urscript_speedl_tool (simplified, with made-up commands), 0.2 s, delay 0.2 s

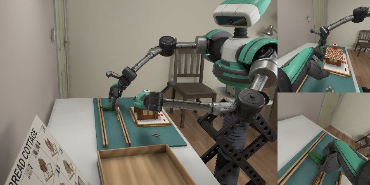R -130 510 1326, -23 97 -10, -37 1 93, 34, tips 15 13 124, 15 80 126, 6 43 74, -10 41 66, -21 39 60. L 71 420 1053, 29 72 63, 69 30 -66, 41, tips 15 -19 125, 24 -75 125, 7 -75 126, -10 -40 66, -21 -39 60. Base. Camera 1387, 1 32 95, 100 -5 0

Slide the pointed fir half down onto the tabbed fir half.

right: speedl(in_tool([0.000, 0.000, 0.000, 0.00, 0.00, 0.00]), a=5)
right: rq_move(166)
right: set_thumb([0.000, 0.000, 0.000])
right: set_index([0.000, 0.000, 0.000])
right: set_middle([0.000, 0.000, 0.000])
right: set_ring([0.000, 0.000, 0.000])
right: set_little([0.000, 0.000, 0.000])
left: speedl(in_tool([0.000, 0.000, 0.000, 0.00, 0.00, 0.00]), a=5)
left: rq_move(146)
left: set_thumb([0.000, 0.000, 0.000])
left: set_index([0.000, 0.000, 0.000])
left: set_middle([0.000, 0.000, 0.000])
left: set_ring([0.000, 0.000, 0.000])
left: set_little([0.000, 0.000, 0.000])
set_base([0.000, 0.000, 0.00])
